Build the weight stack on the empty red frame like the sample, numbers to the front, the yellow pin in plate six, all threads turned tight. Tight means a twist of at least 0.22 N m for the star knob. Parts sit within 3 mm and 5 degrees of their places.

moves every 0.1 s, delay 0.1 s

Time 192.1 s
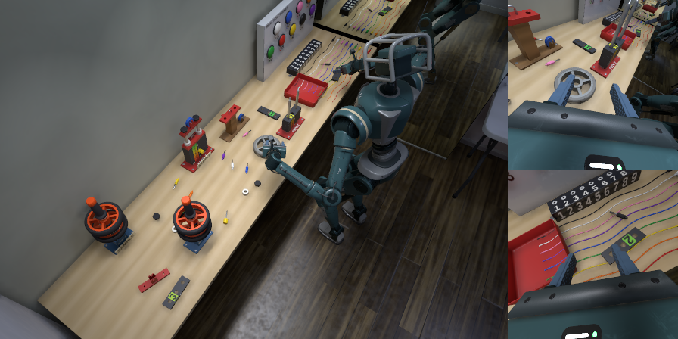C554 R627853692453564561580501560066e727798653 L523838530506544590600501493066e583835451

R508508520502530501500e470513514 L491513445499487500500
R509507520503530501500e468509514 L491519446499488500500
R509507520503529501500e466509512 L492524450500488499500
R509506521503529500500e465511510 L493527457500489499500
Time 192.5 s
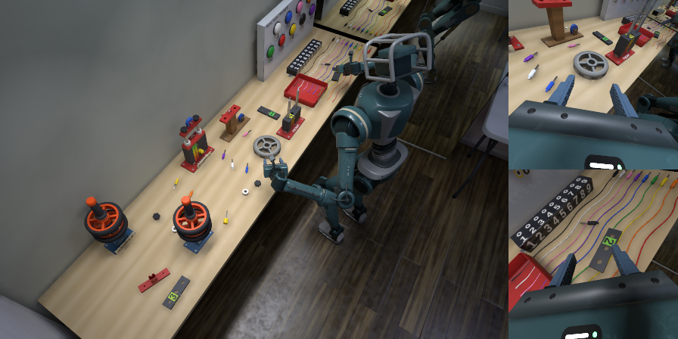C554 R631856702488559580599501514066e711804660 L519845503486544589599501515066e600837450

R510506520502529500500 L494528467499492500500
R509505519502526500500 L495524477499494500500
R507505516502523499500e470504505 L496517486499496499500
R506505513502517499500e474497505 L498510493
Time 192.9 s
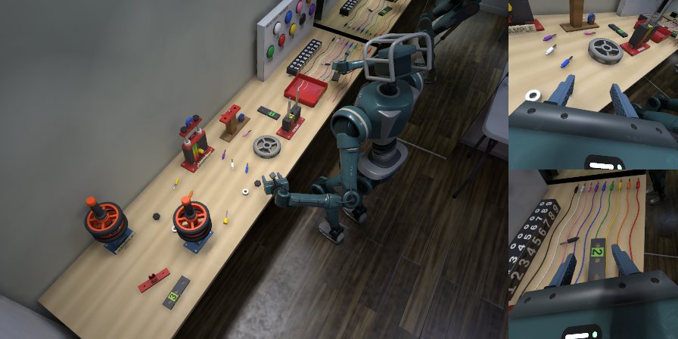C554 R635859710521556580596501474066e696809662 L517855492478545586597500524066e603839451

R504502511501511500500e484497503
R502501507500506500500e490498502
R500501502500502500500
hold
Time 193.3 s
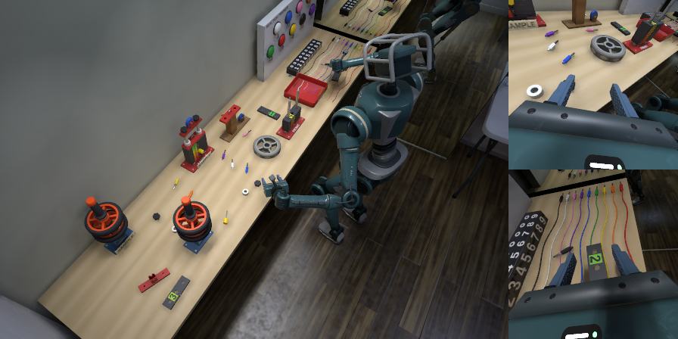C554 R636860714530555578593501463066e691807663 L517856491478546586597500525066e603839451

hold
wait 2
R501500501
hold
hold
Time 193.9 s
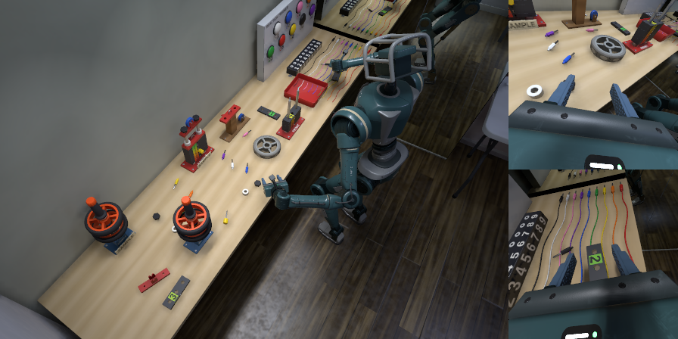C554 R636860714530555578593501463066e691807663 L517856491478546586597500524066e603839451

hold
R499508499e497500500
R499516498500500499500e491498501
R498523497e488499501
R497528496500501499500e486503500
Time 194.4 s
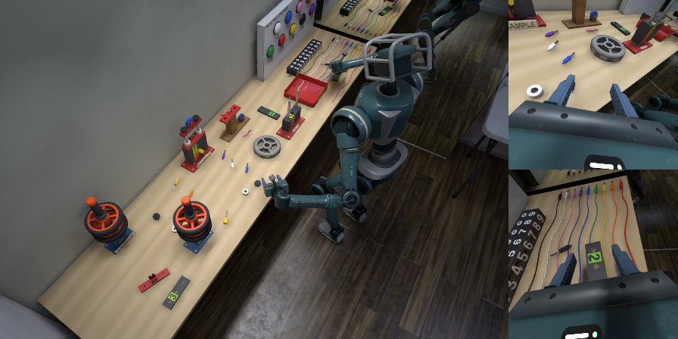C554 R636864713531555578593500463066e688807663 L517856491478546586597500524066e603839451

R498528497e487509498
R499523498500500499500e491507498
R500517499e491500500
R500510500
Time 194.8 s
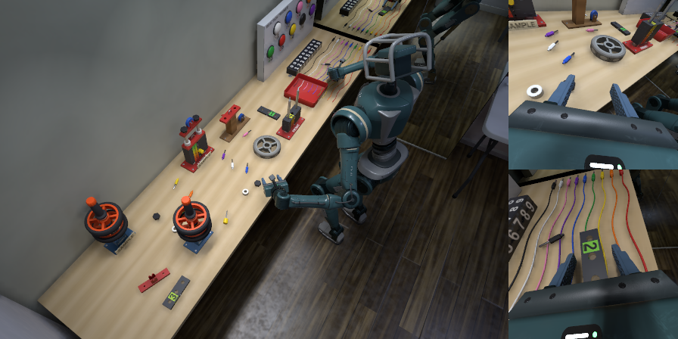C554 R636875712532554578593499463066e684810663 L517856491478546586597500524066e603839451

R499505500
hold
hold
hold
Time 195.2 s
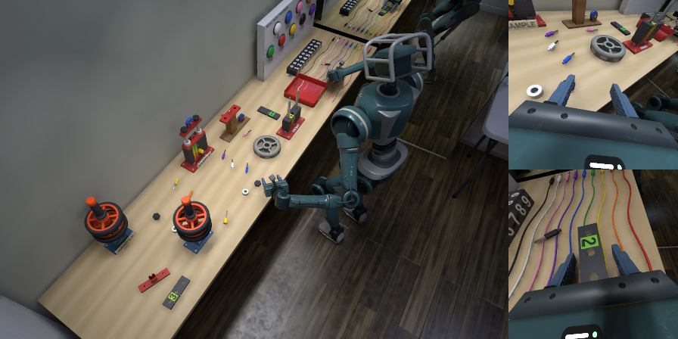C554 R635878712532554578593499463066e682810663 L517856491478546586597500524066e603839451

R501501500500500500463
hold
R500501500
R500500500500500500460
R501500500499500500460
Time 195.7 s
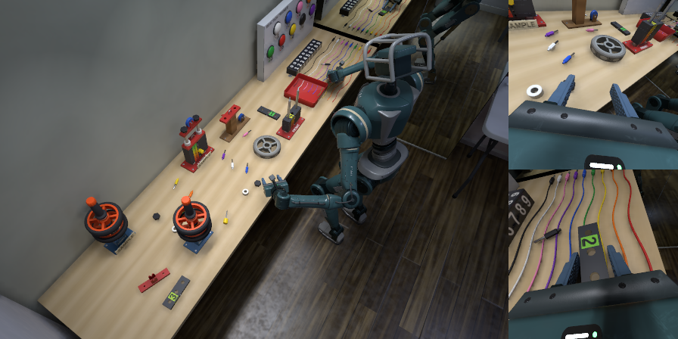C554 R635878712531554578593499463046e682810663 L517856491478546586597500525066e603839451

R501500500500500500490
R501500500500501500490
R501499500500501500490
R500493500
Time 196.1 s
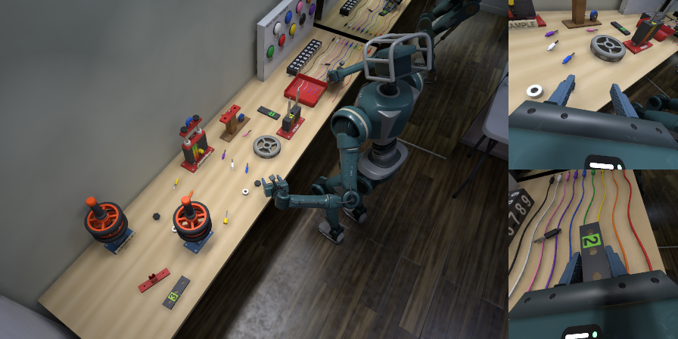C554 R635878712532554578593499463044e683810663 L517856491478546586597500524066e603839451

R500485500500499500500
R498476499500497500500
R498470497501494500500
R496466494501489500500
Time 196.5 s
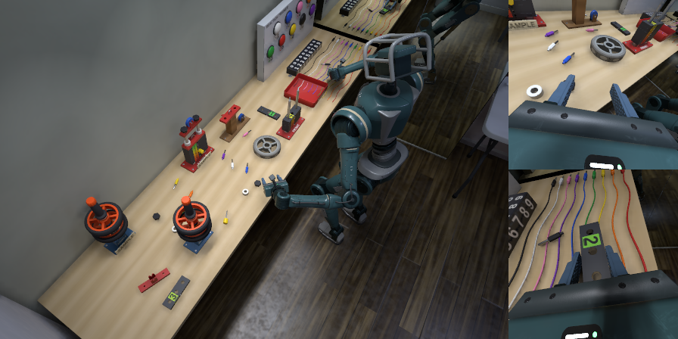C554 R635871712529555578594499466044e687805664 L517856491478546586597500524066e603839451

R495464492501484500500
R494460489501480500500e530476500
R493459486501478499500
R493460485501478499500
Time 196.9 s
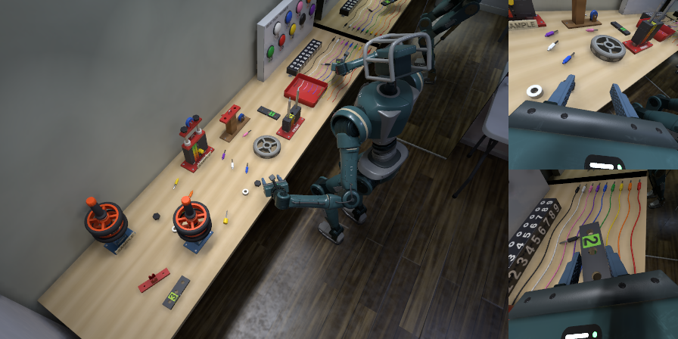C554 R633855708507555583600499492044e701796664 L517856491478546586597500524066e603839451

R493462485501478500500
R493463485500478500500
R493463485500477500500
R492463485501477500500
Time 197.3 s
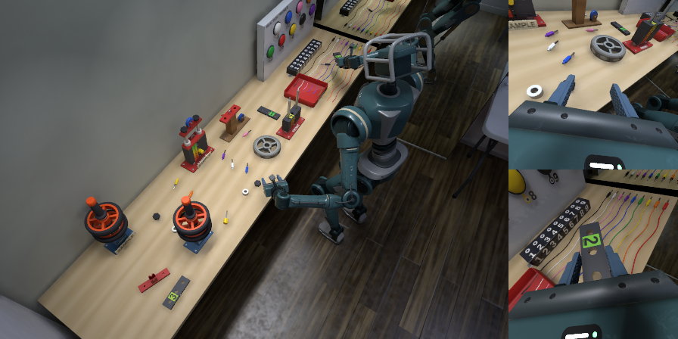C554 R630839701479556580597499526044e716790659 L517856491478546586597500524066e603839451

R493463484501477500500
R493464484501477500500
R494463484501477500500
R494464484500478500500
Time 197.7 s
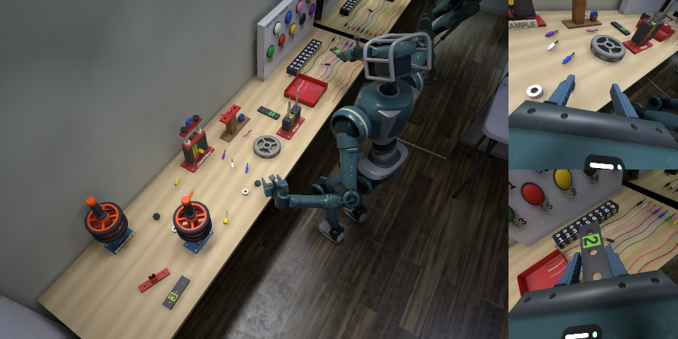C554 R627823694452555568581499558044e729787652 L517856491478546586597500524066e603839451

R495462483500477500500
R495461482501477501500
R496461483501478501500
R498461483501479500500
